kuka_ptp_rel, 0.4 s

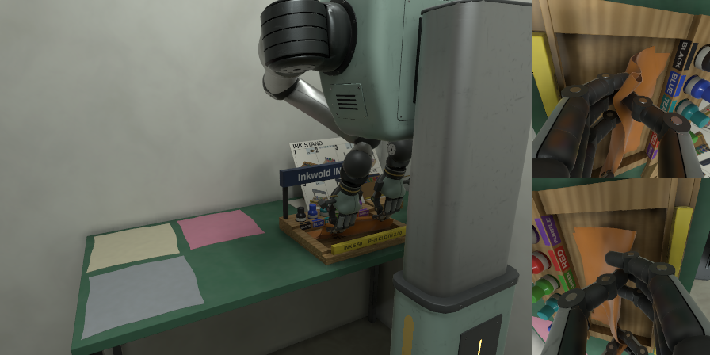R joints 72 45 -125 138 -61 -59 -6, 286 -201 80, 28 1 -96, -96 0 -28, 0, tips 0 -1 140, 23 -8 142, 0 9 150, -23 1 142. L joints 81 -19 -130 112 -76 -38 46, 301 -37 67, 38 0 -92, 92 -2 38, 0, tips 0 10 143, 23 1 144, 0 -6 149, -23 6 143. Torso joints 854. Base. Camera -478 554 490, 88 -41 -26, -43 -90 -3

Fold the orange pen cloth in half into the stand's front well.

R: PTP_REL {A1 -1.19, A2 0.39, A3 -0.47, A4 -0.53, A5 2.12, A6 -1.20, A7 -2.20}
L: PTP_REL {A1 -1.23, A2 -2.69, A3 -1.83, A4 -0.28, A5 -2.75, A6 -2.23, A7 4.82}
